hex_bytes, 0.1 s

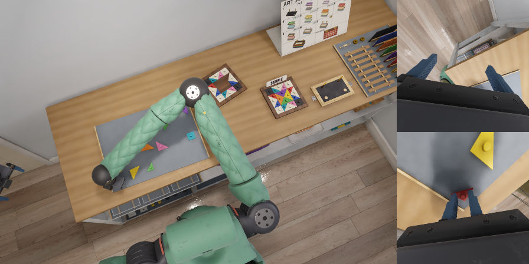R -396 1396 220, 0 100 0, 95 0 -30, 24. L -752 1177 182, 0 100 0, 34 0 94, 110. Camera 2222, -1 95 32, 100 1 0

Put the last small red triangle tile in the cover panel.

8007FA7FC800800800FFF800800800800800800000
